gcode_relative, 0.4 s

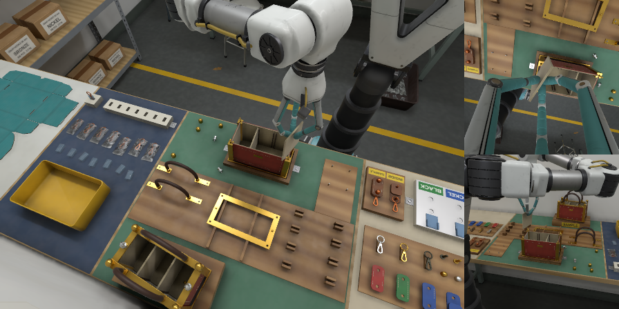R 383 -147 220, 0 4 -100, -18 -98 -4, 1, tips 0 -9 199, 4 4 199, -5 4 199. Base. Camera 773 -84 740, -44 -28 -86, -49 87 -4

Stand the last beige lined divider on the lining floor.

G91 G1 X-15.9 Y-40.3 Z-19.7 A0.4 B-0.2 C12.4 S0.0
